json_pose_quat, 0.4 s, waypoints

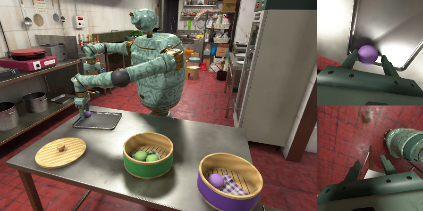R 386 -302 144, 0 0 -100, -96 26 0, 60. L 537 -20 22, -1 0 -100, 57 82 0, 68. Base. Camera 737 1063 554, -51 -75 -42, -83 55 1
{"right": {"position": [0.386, -0.302, 0.144], "rotation": [0.001, -0.606, 0.795, 0.001], "gripper": 0.060}, "left": {"position": [0.537, -0.020, 0.022], "rotation": [0.004, -0.300, -0.954, -0.001], "gripper": 0.068}, "base": [0.000, 0.000, 0.000]}

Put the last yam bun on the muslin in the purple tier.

{"left": {"position": [0.537, -0.020, 0.021], "rotation": [0.003, -0.301, -0.954, -0.001], "gripper": 0.046}}
